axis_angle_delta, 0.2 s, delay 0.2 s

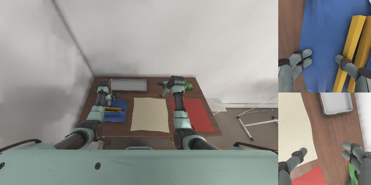R 590 -173 927, 37 15 -91, 92 -22 34, 79, tips 0 -49 146, 12 47 147, -12 47 147. L 528 258 820, -8 0 -100, -100 -1 8, 53, tips 0 33 145, 12 -37 147, -12 -37 147. Base. Head 0 55. Camera 125 23 1561, 57 -1 -82, 0 -100 1

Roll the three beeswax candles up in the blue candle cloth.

right position: 0.0 0.0 0.0; gripper: 8.0; thumb: 0.0 0.0 0.0; index: 0.0 0.1 0.0; middle: 0.0 0.0 0.0
left position: -0.4 0.0 -0.3; rotation: -0.40 -0.92 -0.01 0.1; gripper: 6.7; thumb: 0.0 0.7 0.0; index: 0.0 -0.6 0.0; middle: 0.0 -0.7 0.0
base: 0.0 0.0 0.0
head: 0.1 0.0
